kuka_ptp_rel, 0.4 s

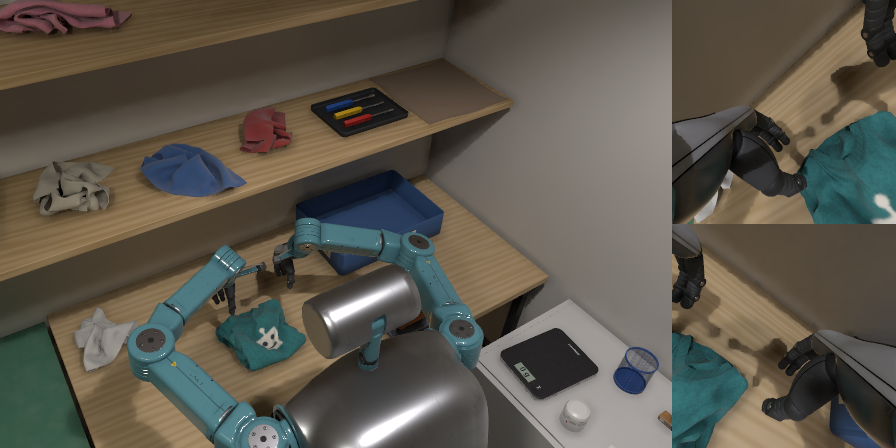R joints 99 24 -74 91 62 -90 70, 601 -76 105, -15 10 -98, 98 -8 -15, 47, tips 15 16 124, 21 78 125, 4 78 125. L joints 112 26 -94 89 74 -81 69, 602 101 97, -18 -1 -98, -98 -7 18, 48, tips 15 -15 125, 21 -79 125, 4 -79 125. Torso joints 199. Base. Camera -443 471 1311, 63 -43 -65, -53 -85 4

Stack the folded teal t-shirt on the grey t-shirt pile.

R: PTP_REL {A1 1.16, A2 -9.37, A3 -3.22, A4 -8.30, A5 -1.63, A6 -3.34, A7 2.70}
R: GRIP(47.3)
L: PTP_REL {A1 -0.50, A2 1.51, A3 -0.56, A4 1.81, A5 -1.69, A6 -1.60, A7 6.17}
L: GRIP(48.2)
